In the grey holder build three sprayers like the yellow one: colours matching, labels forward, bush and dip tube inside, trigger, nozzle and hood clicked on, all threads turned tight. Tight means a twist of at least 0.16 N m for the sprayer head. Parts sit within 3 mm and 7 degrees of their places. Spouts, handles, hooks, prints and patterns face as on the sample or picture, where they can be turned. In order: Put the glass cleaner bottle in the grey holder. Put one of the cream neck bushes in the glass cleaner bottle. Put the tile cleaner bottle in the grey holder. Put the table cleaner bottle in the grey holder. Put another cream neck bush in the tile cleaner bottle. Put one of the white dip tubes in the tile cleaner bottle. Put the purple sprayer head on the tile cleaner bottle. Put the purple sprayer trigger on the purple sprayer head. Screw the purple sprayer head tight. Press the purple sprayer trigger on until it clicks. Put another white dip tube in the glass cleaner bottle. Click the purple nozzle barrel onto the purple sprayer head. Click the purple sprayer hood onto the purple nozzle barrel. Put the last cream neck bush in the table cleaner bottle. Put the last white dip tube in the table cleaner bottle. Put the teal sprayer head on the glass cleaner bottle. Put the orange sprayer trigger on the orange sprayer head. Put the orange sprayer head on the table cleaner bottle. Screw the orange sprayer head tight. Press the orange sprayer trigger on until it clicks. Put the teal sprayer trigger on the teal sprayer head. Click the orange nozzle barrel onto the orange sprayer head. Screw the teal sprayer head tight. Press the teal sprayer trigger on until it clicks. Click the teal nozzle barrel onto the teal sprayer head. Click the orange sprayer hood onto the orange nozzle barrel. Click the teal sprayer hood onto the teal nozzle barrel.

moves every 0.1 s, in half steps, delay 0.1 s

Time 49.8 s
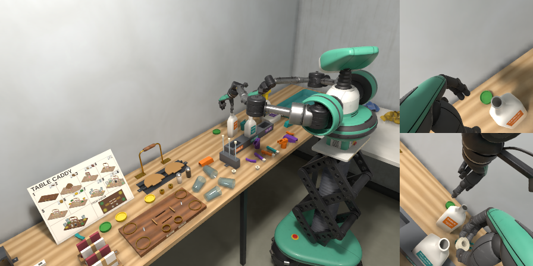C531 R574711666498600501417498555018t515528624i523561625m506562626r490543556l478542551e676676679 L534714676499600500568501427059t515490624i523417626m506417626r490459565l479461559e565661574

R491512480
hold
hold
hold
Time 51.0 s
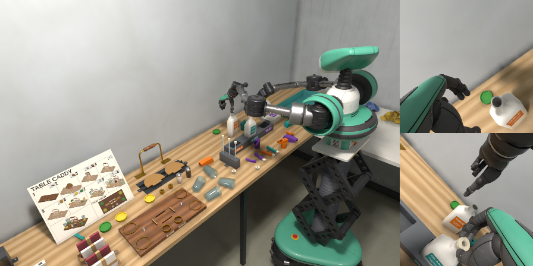C531 R572719663497600504417496555018t515528624i523561625m506562625r490543556l478542551e674680678 L535714676499600500568501427059t515490624i523417626m506417626r490459565l479461559e565661574

hold
hold
R501514502t502520494i498487495
R501520502
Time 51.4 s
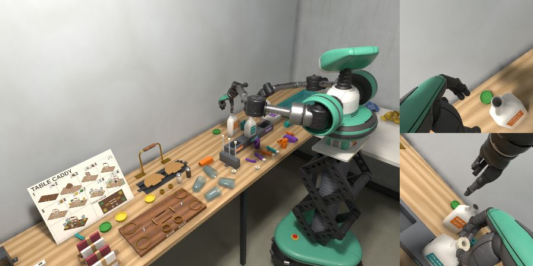C531 R572720663497600504417496555018t515528624i523561625m506562625r490543556l478542551e674680677 L535714676499600500568501427059t515490624i523417626m506417626r490459565l479461559e565661574

R501524502
R501524502t502522493
hold
R503516501e501498502
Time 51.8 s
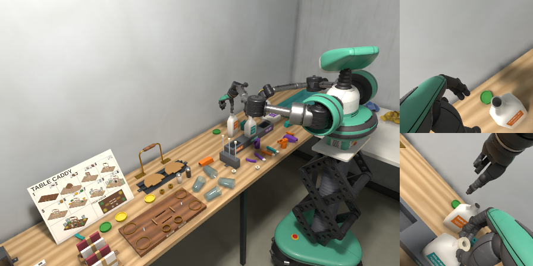C531 R572722663497600504417495555018t515528624i523560625m506562625r490543556l478542551e674681677 L535714676499600500568501427059t515490624i523417626m506417626r490459565l479461559e565661574

hold
hold
R501508502t502516496i499491497m500493498
R501502502t501506499i500497499m500498499
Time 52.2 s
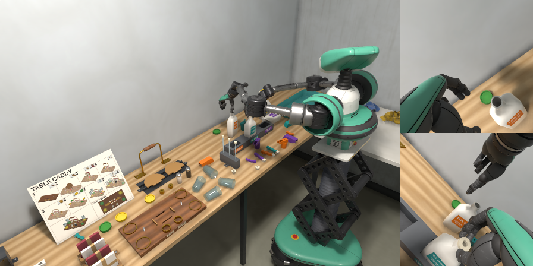C531 R572722663497600504417495555018t515528624i523560625m506562625r490543556l478542551e674680678 L535714676499600500568501427059t515490624i523417626m506417626r490459565l479461559e565661574

R501502502t500499500i500501500m500501500
R501500502t500499500i499501500
R503482501t500499500i499502500m500502500
R511460503500502500500t500498500i500502500m500502500 L503498501
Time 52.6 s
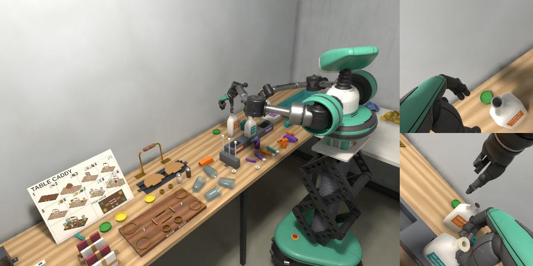C531 R572721664498600504417496555023t515525624i523562625m506563625r490543556l478542551e674679678 L534714676499600500568501427059t515490624i523417626m506417626r490459565l479461559e565661574

R542450514500504500500t500495500i500508500m500507500r500499501l500499501 L511498508500494500500
R576452527499506498500t500493500i500510500m500509500r500499502l501498503 L524500519500486500500
R601456541499506498500t500496500r500498506l500498505e588482541 L534500529501478502500e523490538
R611460547499506498500t500499500r500499504e600480539 L540500536501476502500
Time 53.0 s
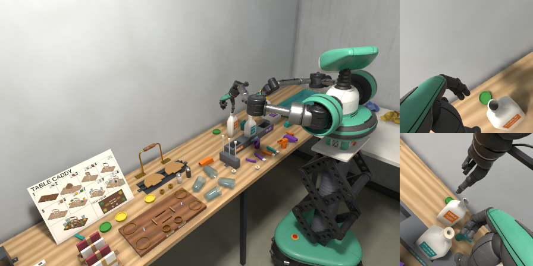C531 R585711668498600504419496558037t515520624i523571625m506572625r490541558l479540554e686676684 L538714680499600501575501434059t515490624i523417626m506417626r490459565l479461559e567660578

R614468552497508499500e610484532 L534498529500478500500
R613480558497510499500r500498503l501500502 L525500521500484500500
R602500568499510498500r500498503 L512498509500492500500
R592522578498510496500r500499503 L504500503
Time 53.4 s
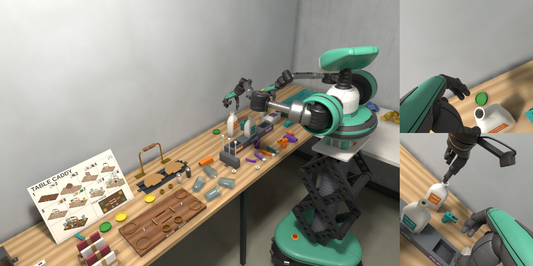C531 R611708683498600503423497564038t515520624i523573625m506573625r490539563l479539557e709674689 L544714685499600500582501443059t515490624i523417626m506417626r490459565l479461559e572660585

R574546587499508498500r500500502l500500502
R558566591499508498500
R544580590499508498500r500501501l500500502e552508490
R534584589499508498500r500501501
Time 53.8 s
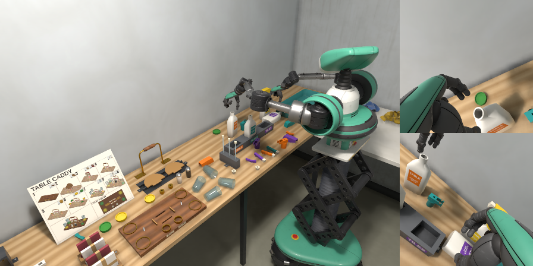C531 R621720700499600502427498568038t515520624i523573625m506573625r490539565l479539559e725676687 L544714685499600500582501443059t515490624i523417626m506417626r490459565l479461559e572660585

R529586589500508500500
R528586587500506500500
R529582584500506500500
R527574576501506502500
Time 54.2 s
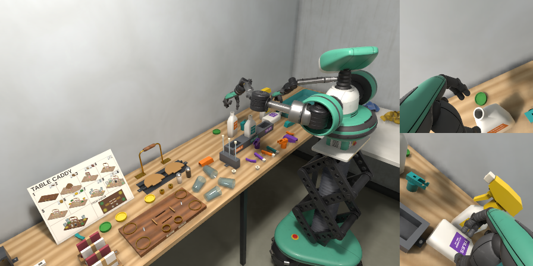C531 R627738718500600501430499571038t515520624i523573625m506573625r490540566l479539560e729680686 L544714685499600501582501443059t515490624i523417626m506417626r490459565l479461559e572660585

R520558558501506502500
R512538539
R505518518
R503506505
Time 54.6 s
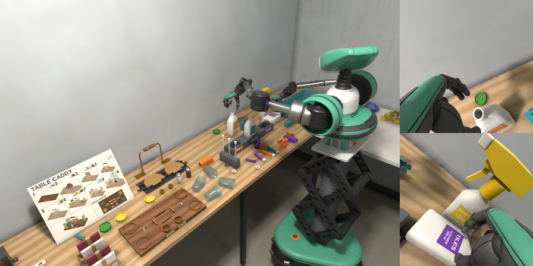C531 R630747727500600501432499573038t515520624i523573625m506573625r490540566l479539560e728682685 L544714685499600500582501443059t515490624i523417626m506417626r490459565l479461559e572660585

hold
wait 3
R497498499
R496498497
hold
